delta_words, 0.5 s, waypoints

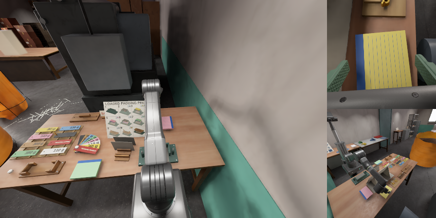R -168 686 832, -53 84 -11, -19 0 98, 110. Base. Camera 763, 0 64 77, 100 0 0

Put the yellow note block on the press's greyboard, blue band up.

R left 7 down 35 near 1 B500500500
